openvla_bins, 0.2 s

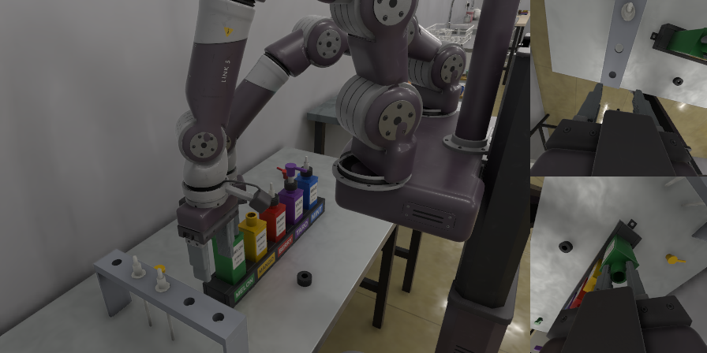R -87 118 868, 4 88 47, -97 14 -18, 28. L -85 141 641, 3 89 46, 49 -42 77, 56. Base. Camera 688, -3 -89 -46

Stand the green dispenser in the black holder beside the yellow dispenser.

128 139 134 128 128 128 0 128 128 128 128 128 128 152 128 128 128
